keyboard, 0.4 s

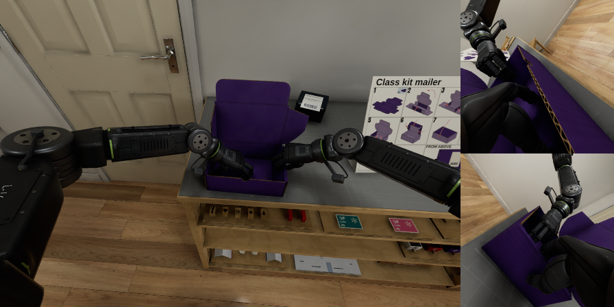R 163 484 405, -21 93 29, -97 -24 8, 13, tips 13 30 104, 21 56 105, 7 56 105, -8 36 48, -18 34 44. L 13 517 403, 4 98 19, -100 3 8, 81, tips 13 11 102, 21 -87 105, 5 -90 105, -9 -34 55, -18 -32 50. Base. Head 6 46. Camera 530, 0 72 69, 100 0 0

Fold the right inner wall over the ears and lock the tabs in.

R> r2 x13 ring -1 1 -1 little 0 1 -1 L> x9 thumb 0 -1 1
